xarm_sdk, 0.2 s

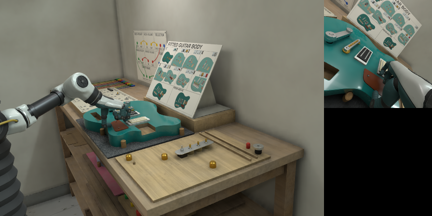R 431 -345 891, 11 -8 -99, 84 -53 13, 30, tips 16 16 107, 16 78 108, 6 44 69, -10 41 60, -22 41 55. Base. Camera -340 -1070 1272, 79 53 -30, 54 -84 -7
arm.set_servo_cartesian([431.0, -344.6, 891.4, 172.5, 0.4, 57.8])
arm.set_gripper_position(263)
arm.move_thumb(16.0, 16.0, 107.4)
arm.move_index(16.4, 77.6, 107.6)
arm.move_middle(6.3, 43.8, 68.8)
arm.move_ring(-9.7, 40.9, 60.5)
arm.move_little(-21.8, 40.7, 54.8)
base.move(0.0, 0.0, 0.0)

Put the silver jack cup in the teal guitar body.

arm.set_servo_cartesian([430.2, -345.0, 895.0, 172.5, 0.4, 57.8])
arm.set_gripper_position(268)
arm.move_thumb(15.5, 15.8, 107.6)
arm.move_index(15.6, 78.1, 107.6)
arm.move_middle(6.3, 43.8, 73.8)
arm.move_ring(-9.7, 40.9, 62.5)
arm.move_little(-21.8, 41.0, 56.4)
base.move(0.1, -0.1, 0.0)
